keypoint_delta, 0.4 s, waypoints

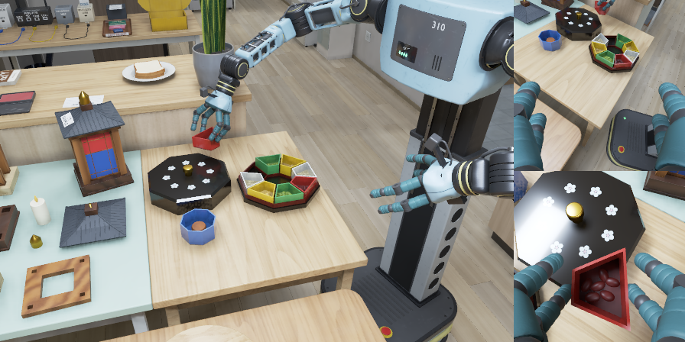R -156 677 1181, -40 82 -41, -72 -1 70, 69, tips 19 -43 131, 19 42 131, -19 36 132, -19 -35 132. L 284 515 697, -54 54 64, 69 -15 71, 112, tips 19 66 131, 19 -66 131, -19 -66 131, -19 66 131. Base. Camera 1611, 0 57 82, 100 0 0

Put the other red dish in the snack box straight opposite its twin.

R623515448542499495510501469t500500500i500500500m500484498r500514498 L500500500500500499500500499 B500500500
